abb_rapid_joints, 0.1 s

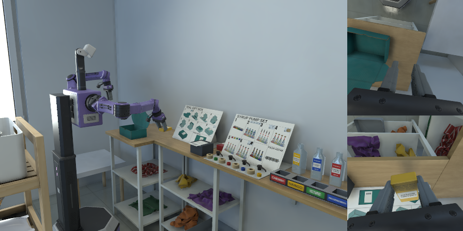R joints 132 91 46 118 -78 -76 39, 493 -393 142, 42 8 -90, -20 98 -1, 48. L joints 156 65 56 131 -27 -110 94, 369 226 312, 17 0 -99, 1 100 0, 30. Torso joints 790. Base. Camera -616 -1942 602, 60 77 -19, 79 -62 0
T_ROB_R: MoveAbsJ [131.6,91.2,46.3,118.2,-78.2,-75.9,38.7], vmax, fine, tool0;
T_ROB_R: g_MoveTo 47.8;
T_ROB_L: MoveAbsJ [156.0,65.3,55.6,131.0,-27.0,-109.6,93.9], vmax, fine, tool0;
T_ROB_L: g_MoveTo 29.8;
Set_torso [789.8];
Set_base [0.0,0.0,0.0];

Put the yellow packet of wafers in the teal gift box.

T_ROB_R: MoveAbsJ [130.8,87.3,45.3,130.6,-84.7,-77.4,60.2], vmax, fine, tool0;
T_ROB_R: g_MoveTo 38.1;
T_ROB_L: MoveAbsJ [156.0,65.4,55.6,131.0,-27.1,-109.6,93.9], vmax, fine, tool0;
